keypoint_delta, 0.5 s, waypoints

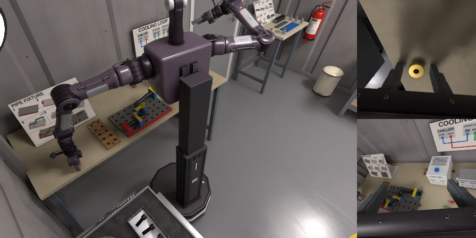R 118 559 1463, -85 50 16, 36 33 87, 110. L -585 1110 740, 0 100 0, -32 0 95, 48. Base. Camera 1126, 0 70 71, 100 0 0

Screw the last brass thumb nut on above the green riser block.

R500500500 L500500500510500471491500528 B500500500
